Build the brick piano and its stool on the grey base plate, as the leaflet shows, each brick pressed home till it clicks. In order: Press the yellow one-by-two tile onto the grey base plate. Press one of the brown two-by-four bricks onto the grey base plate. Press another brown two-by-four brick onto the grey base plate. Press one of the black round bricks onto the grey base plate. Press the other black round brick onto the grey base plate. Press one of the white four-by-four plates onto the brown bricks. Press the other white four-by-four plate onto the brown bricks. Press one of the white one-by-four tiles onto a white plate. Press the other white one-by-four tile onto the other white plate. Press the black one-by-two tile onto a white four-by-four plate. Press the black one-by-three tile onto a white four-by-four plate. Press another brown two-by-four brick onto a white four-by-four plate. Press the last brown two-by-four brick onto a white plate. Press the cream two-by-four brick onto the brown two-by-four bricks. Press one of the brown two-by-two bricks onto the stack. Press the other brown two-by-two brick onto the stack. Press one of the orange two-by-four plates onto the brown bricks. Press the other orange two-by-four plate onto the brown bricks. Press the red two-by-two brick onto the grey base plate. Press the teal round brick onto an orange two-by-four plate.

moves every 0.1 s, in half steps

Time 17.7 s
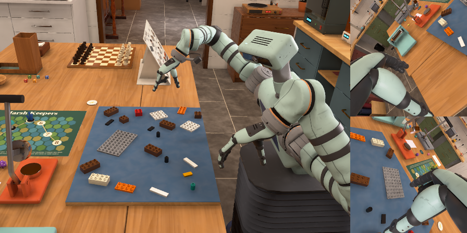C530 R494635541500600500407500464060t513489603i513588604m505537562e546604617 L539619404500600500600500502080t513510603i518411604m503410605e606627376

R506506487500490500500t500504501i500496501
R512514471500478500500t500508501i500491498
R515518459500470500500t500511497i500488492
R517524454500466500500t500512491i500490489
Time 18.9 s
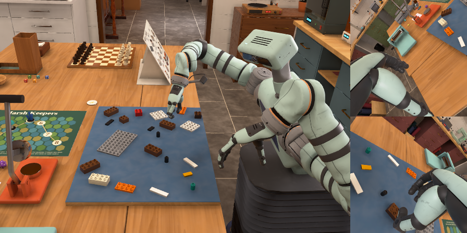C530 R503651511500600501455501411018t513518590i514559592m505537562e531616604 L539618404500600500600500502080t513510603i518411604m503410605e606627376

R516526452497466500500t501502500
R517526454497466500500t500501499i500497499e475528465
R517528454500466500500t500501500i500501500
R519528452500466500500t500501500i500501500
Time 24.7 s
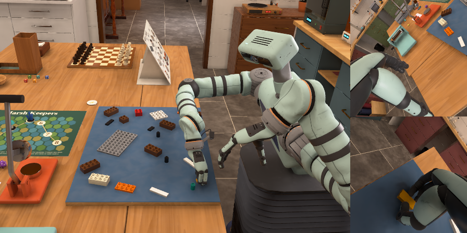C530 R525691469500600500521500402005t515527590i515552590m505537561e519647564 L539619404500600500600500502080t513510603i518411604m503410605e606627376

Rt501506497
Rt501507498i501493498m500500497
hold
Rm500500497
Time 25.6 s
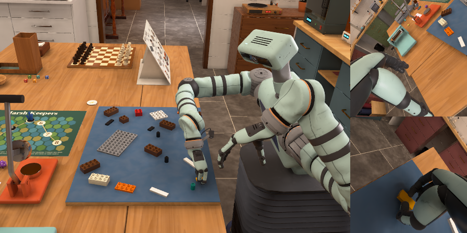C530 R524689469500600500521500402004t515527590i515551591m505537555e518645564 L539619404500600500600500502080t513510603i518411604m503410605e606627376

R496448507499506501500
R487438512499512499500
R473450521499524499500e500458524
R462470531500532500500
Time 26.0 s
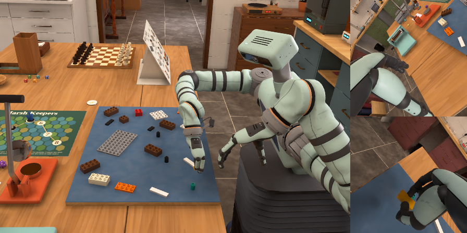C530 R521678472500600499510499401005t515527590i515551591m505538553e518637568 L539618404500600500600500502080t513510603i518411604m503410605e606627376

R458482535500536500500
R457486534499536499500
R458488532499536499500
R459490533500536500500
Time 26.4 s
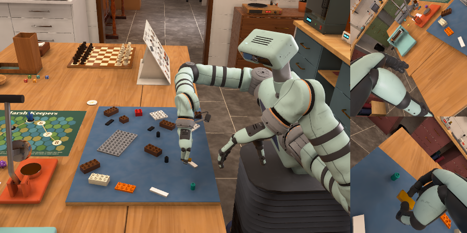C530 R512675478501600498486499401005t515527590i515551591m505538553e519632576 L539618404500600500600500502080t513510603i518411604m503410605e606627376

R458490535500536500500
R457492534500536500500
R458494532500536500500
R459494533500536500500
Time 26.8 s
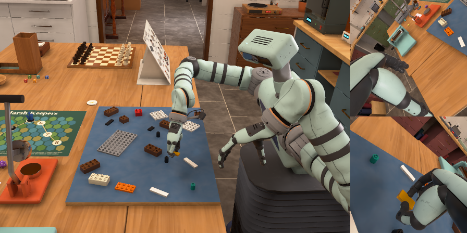C530 R501674486501600498456499410005t515527590i515551591m505538553e520628581 L539618404500600500600500502080t513510603i518411604m503410605e606627376

R458494535499536499500
R457494534497536500500
R458494532499536501500
R459496533500538500500
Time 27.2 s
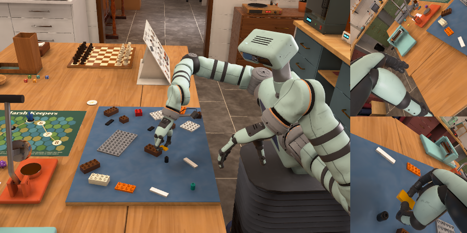C530 R491673493501600497433498426005t515527590i515551591m505538553e521626585 L539618404500600500600500502080t513510603i518411604m503410605e606627376

R459498533500538500500
R458498532500536500500
R457498534501536499500
R457498534499536499500
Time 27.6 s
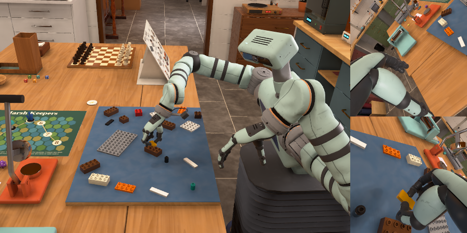C530 R481674500501600496414499449005t515527590i515551591m505538553e522624586 L539618404500600500600500502080t513510603i518411604m503410605e606627376

R459498533499536499500
R459498533500536500500
R458500532500536500500t500508496
R458502532500536500500
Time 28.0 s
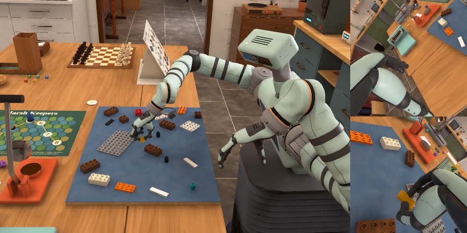C530 R471674507501600495403500474005t515527590i515551591m505538553e522623585 L539618404500600500600500502080t513510603i518411604m503410605e606627376

R458502532500536500500
R459502533500536497500
R458502535500536497500
R457504534500536500500
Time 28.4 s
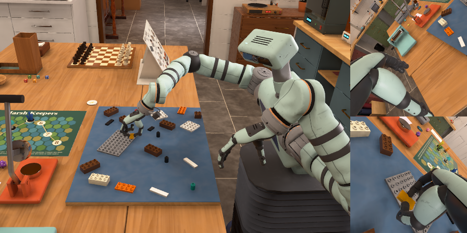C530 R462675514502600494400502499005t515527590i515551591m505538553e521623582 L539619404500600500600500502080t513510603i518411604m503410605e606627376

R459508533500536500500
R459512533500536500500
R462520531500534500500
R466528529500530500500
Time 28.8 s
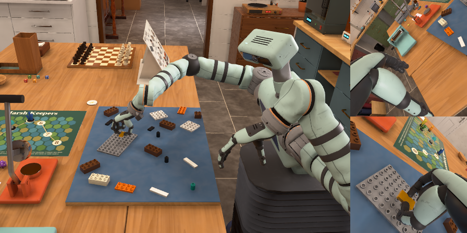C530 R451679521501600494405503530005t515527590i515551591m505538553e520625577 L539618404500600500600500502080t513510603i518411604m503410605e606627376

R480534517500518500500e493520475
R495532506500506500500
R501518501
hold
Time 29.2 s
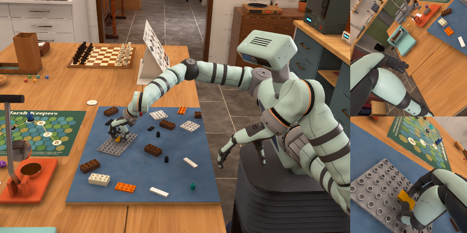C530 R448686523502600493407504538005t515527590i515551591m505538553e519628574 L539619404500600500600500502080t513510603i518411604m503410605e606628376

hold
hold
R504502504504498504500
R507506504507496507500
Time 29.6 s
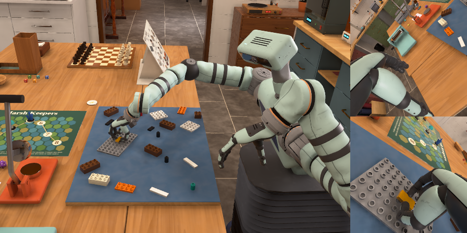C530 R449686524500600495407502537005t515527590i515551591m505538553e519628574 L539619404500600500600500502080t513510603i518411604m503410605e606627376

R506504502506498505500
R503502503
R503500503
R503500503
